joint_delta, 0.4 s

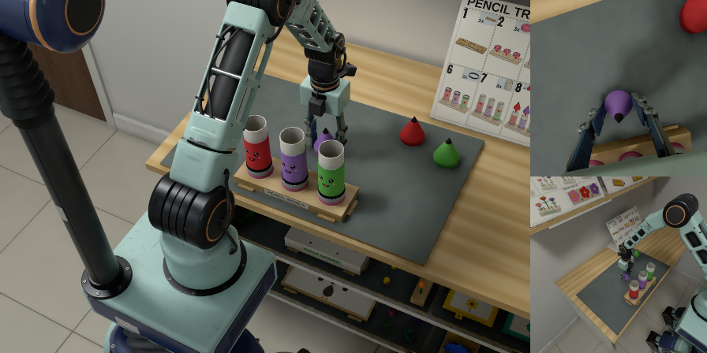R joints 1 42 2 103 -2 35 3, 523 9 31, -1 0 -100, 1 -100 0, 55. Torso joints 340. Base. Camera -486 -511 1189, 55 38 -74, 50 -86 -8

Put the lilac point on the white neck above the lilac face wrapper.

R501481501502501518499498
